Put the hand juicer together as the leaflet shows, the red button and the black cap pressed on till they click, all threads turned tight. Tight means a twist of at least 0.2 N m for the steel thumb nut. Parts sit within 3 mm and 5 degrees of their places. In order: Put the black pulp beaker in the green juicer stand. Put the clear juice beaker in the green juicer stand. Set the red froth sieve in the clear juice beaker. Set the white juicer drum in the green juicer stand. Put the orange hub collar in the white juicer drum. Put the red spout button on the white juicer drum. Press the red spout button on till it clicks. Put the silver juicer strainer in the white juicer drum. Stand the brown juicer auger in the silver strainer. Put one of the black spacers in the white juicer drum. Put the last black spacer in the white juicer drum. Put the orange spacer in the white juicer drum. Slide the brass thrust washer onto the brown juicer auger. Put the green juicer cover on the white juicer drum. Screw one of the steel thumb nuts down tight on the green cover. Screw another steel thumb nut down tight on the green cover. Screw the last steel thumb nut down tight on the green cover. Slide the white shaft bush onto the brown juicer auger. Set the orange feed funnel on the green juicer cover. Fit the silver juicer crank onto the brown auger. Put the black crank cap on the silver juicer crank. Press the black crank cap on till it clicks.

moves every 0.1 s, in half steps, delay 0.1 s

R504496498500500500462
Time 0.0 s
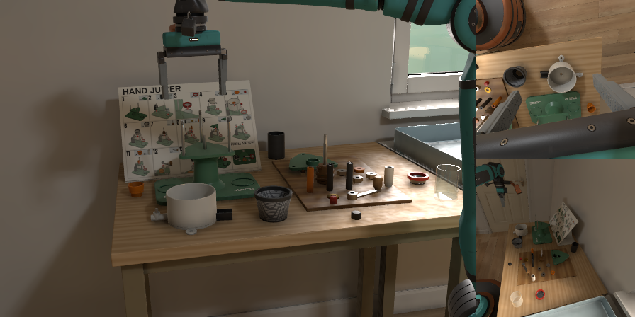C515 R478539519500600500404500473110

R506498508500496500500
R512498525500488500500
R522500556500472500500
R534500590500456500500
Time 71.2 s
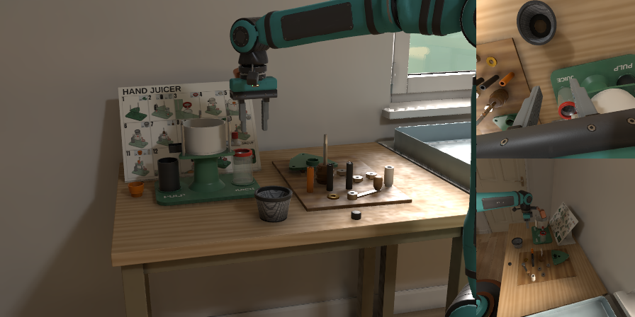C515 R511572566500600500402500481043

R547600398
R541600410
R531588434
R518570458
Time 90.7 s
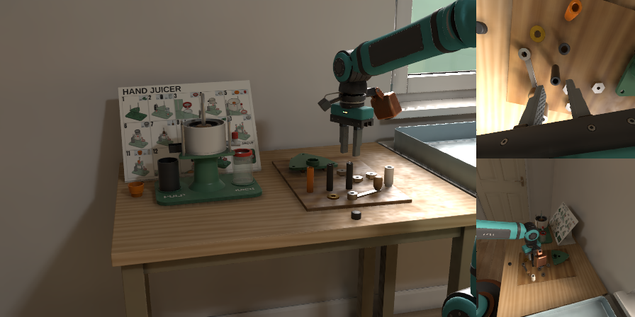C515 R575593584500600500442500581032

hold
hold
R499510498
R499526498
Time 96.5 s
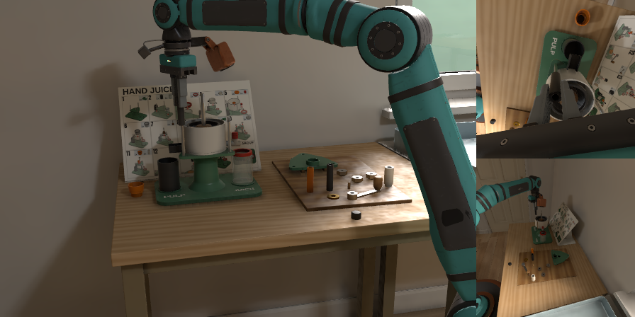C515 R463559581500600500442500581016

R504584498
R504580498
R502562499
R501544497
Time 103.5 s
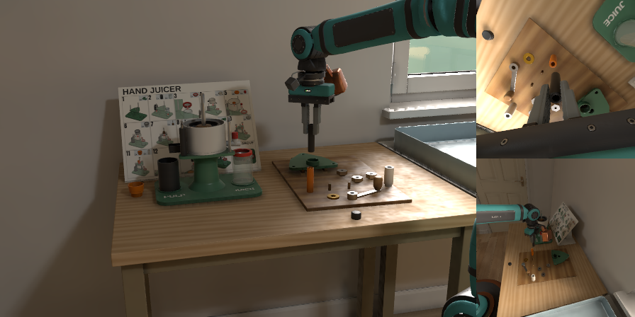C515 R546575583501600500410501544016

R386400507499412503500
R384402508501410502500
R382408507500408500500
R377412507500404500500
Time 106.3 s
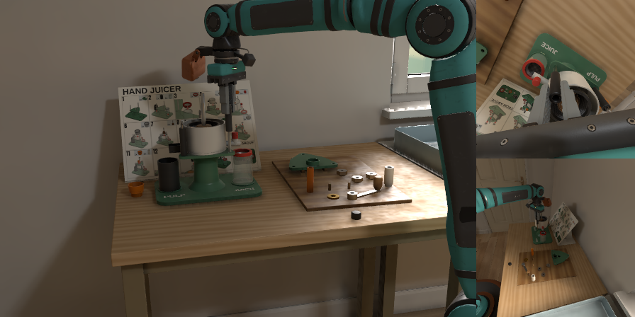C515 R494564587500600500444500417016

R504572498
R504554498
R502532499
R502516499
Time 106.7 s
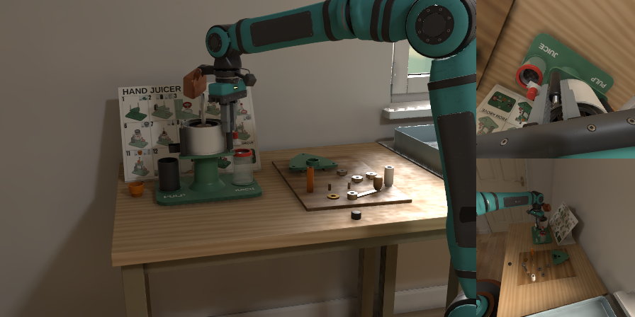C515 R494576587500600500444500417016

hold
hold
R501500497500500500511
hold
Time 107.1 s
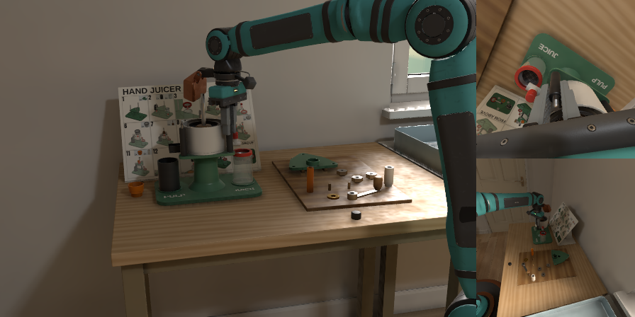C515 R494577587500600500444500417027

hold
R504496498
R504494498
R502482499
R504466498
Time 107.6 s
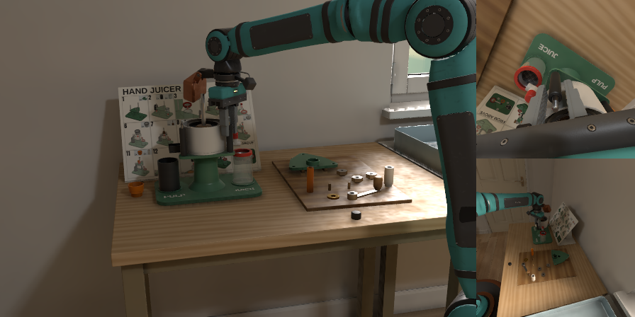C515 R494577587500600500444500417027

R506434499500502500500
R516412497500504500505
R539416493500512500500
R566440489500520500500
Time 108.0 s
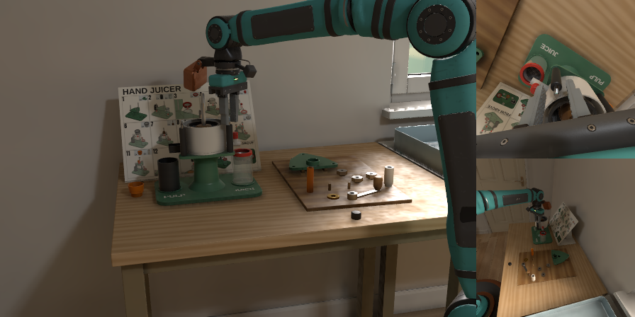C515 R495568587500600500443500418032

R595480486500530500500
R614514484500538500500
R622540482500540500500
R624552481500540500500
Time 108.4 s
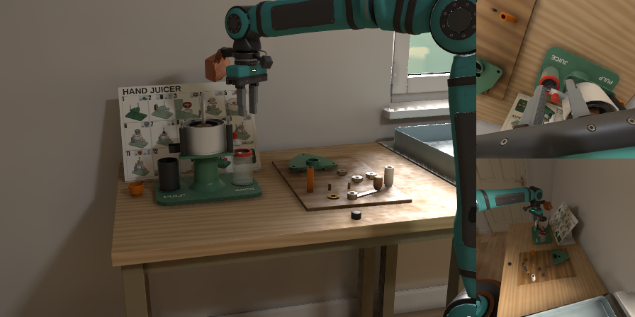C515 R509565585500600500430500429032

R624560481500540500500
R621566480502540499500
R618572482502538499500
R613578482502536499500
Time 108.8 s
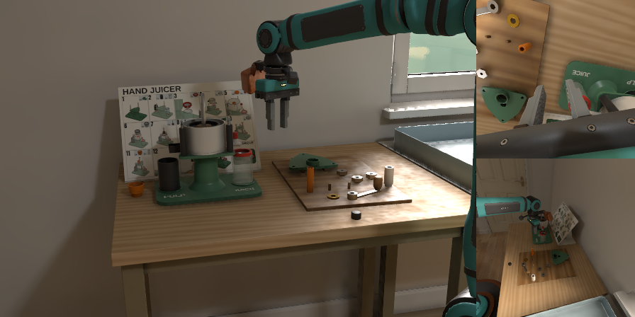C515 R528575582499600500416499446032

R605582484499532498500
R592584485499528498500
R566574489499520498500
R539558493
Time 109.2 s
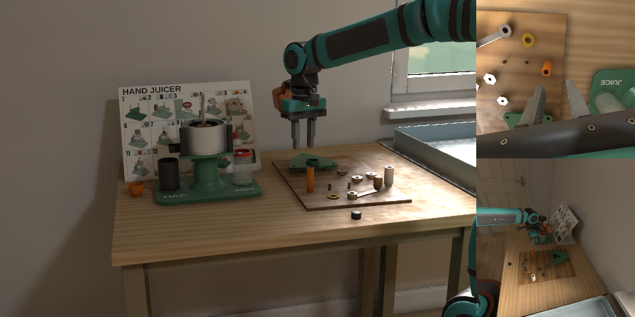C515 R546590580500600500407500463032

R518536496502506499500
hold
hold
R502500499500500500500
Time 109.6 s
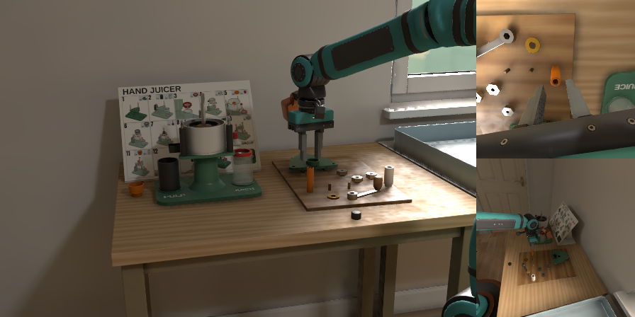C515 R548594580500600500406500465032

hold
hold
R499510498
R501526497
R501546497
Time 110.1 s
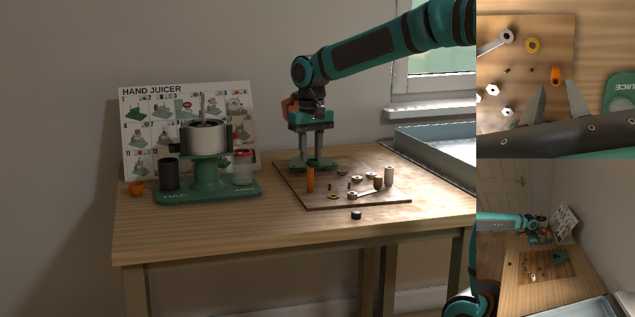C515 R548595580500600500406500465032

R502558499
R502554499
R502542499
R501522497
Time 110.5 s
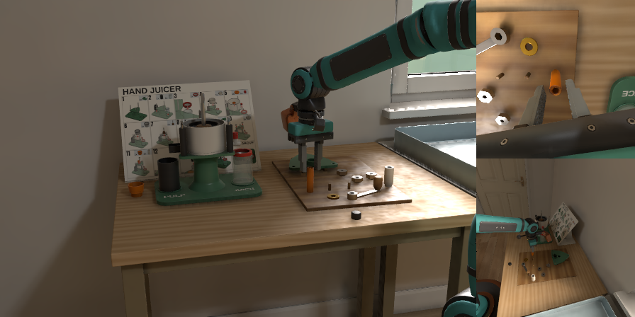C515 R548603580500600500406500465032

R501510497
hold
hold
R502498499500500500478
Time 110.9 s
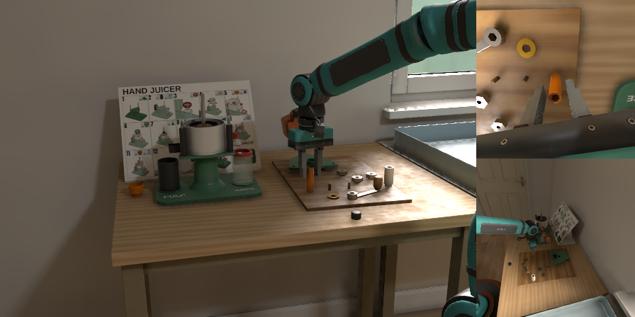C515 R548606579500600500406500465032

hold
hold
hold
R502494499501500502493
R502482499
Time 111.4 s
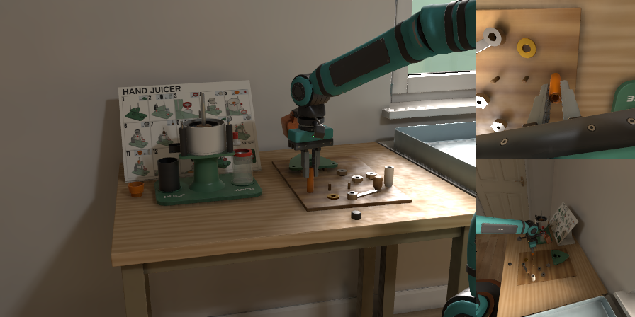C515 R548606580500600500406500465017

R500460500
R494426501
R485396505
R459384517
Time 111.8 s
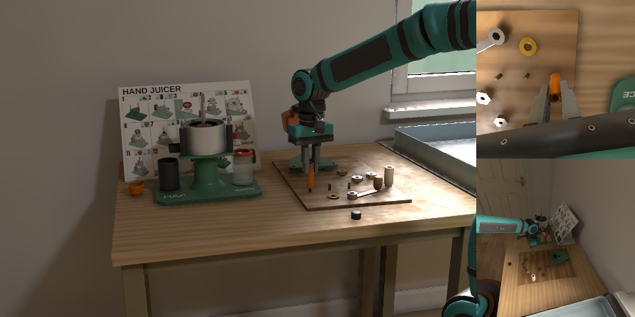C515 R547599580500600500406500465017

R434386529
R412394539
R400398545
R396402547
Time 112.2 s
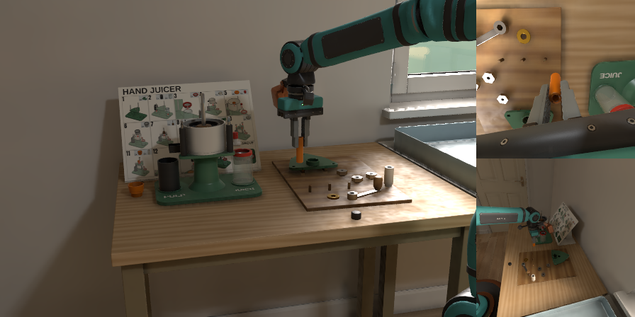C515 R539584584500600500406500465017

R392404547
R392408549500500500500
R388412549
R387416551
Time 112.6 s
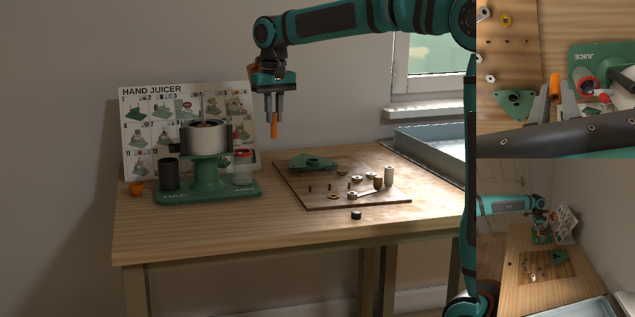C515 R522569591500600500406500465017

R385420552
R383424553
R382428554
R378432555
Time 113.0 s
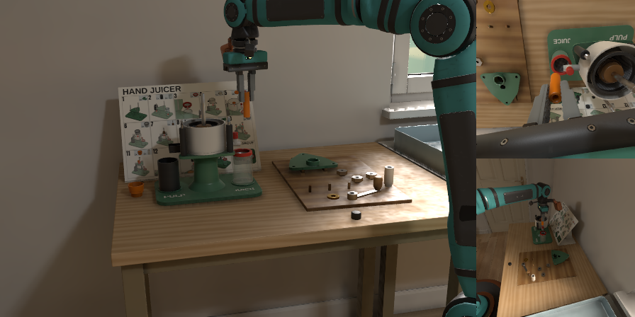C515 R502554601500600500406500465017

R376440556
R380452555
R388468549
R418494537
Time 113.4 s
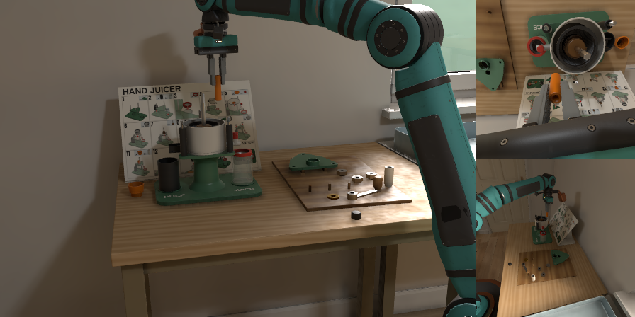C515 R484546609500600500406500465017

R449514524
R476520511
hold
hold
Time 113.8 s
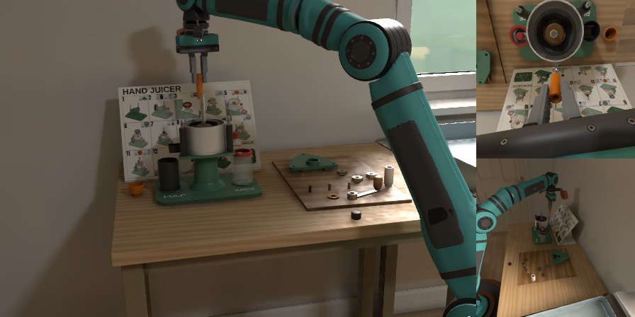C515 R473546614500600500406500465017

hold
hold
R504510498
R503524496
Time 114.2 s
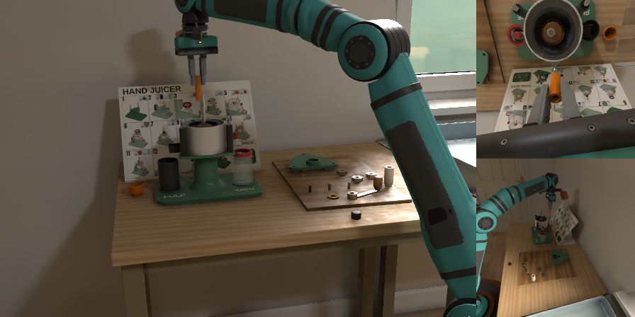C515 R473547614500600500406500465017

R503534496
R503536496
R504530498
R504528498
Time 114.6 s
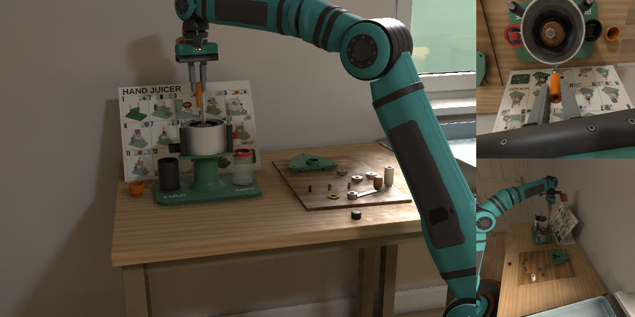C515 R473553613500600500406500465017

R504538498
R502554499
R502572499
R502580499
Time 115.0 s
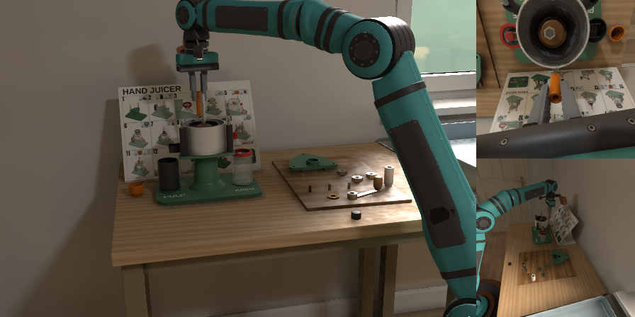C515 R473560613500600500406500465017

R504582498
R504576498
R502560499
R502540499
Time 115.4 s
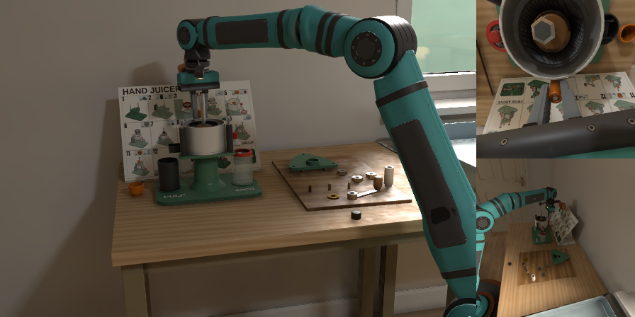C515 R473573614500600500406500465017

R501520497
hold
hold
hold
R502500499500500500511
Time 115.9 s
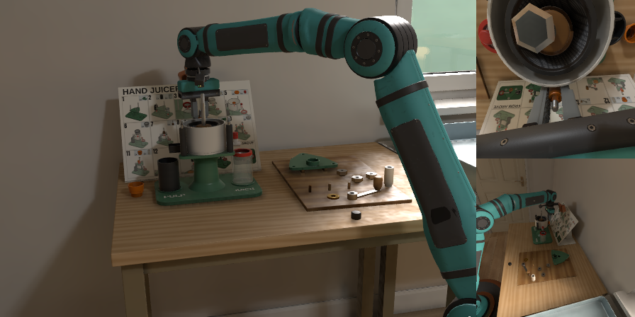C515 R473577614500600500406500465017

hold
R504498498
hold
R504486498
